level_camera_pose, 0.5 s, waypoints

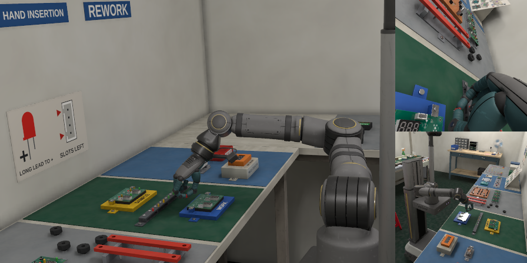R -67 479 1287, -13 98 13, -83 -4 -55, 0, tips 14 31 90, 16 46 92, 6 36 57. Camera 527, -2 23 97, 100 7 0
R483620572487598513417496445000t500500500i500500500m500500500

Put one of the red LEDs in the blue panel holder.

R491623573482598504449495414000t500502499i500498499
